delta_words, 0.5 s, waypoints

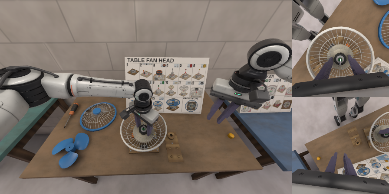R 288 343 238, 0 100 0, -86 0 51, 26. L -12 469 259, 0 100 0, -76 0 65, 62. Base. Camera 572, 0 68 73, 100 0 0

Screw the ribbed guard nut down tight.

R right 0 L left 1 ccw 63 B500500500
